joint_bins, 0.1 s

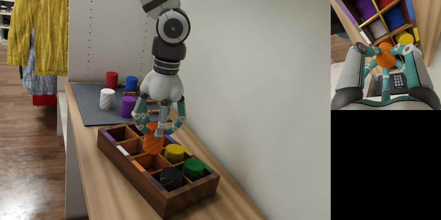R joints 17 37 104 1 39 43, 568 -156 158, 0 1 -100, 49 -87 -1, 45, tips 0 -31 145, 28 -9 146, 18 25 145, -17 24 145, -28 -9 146. Torso joints 824. Base. Camera 358 -755 503, 32 85 -42, 95 -28 16

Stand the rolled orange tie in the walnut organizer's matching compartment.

129 130 127 128 127 127 50 128 128 128 128 128 128 128 128 128 128 128 128 128 128 128 128 128 128 128
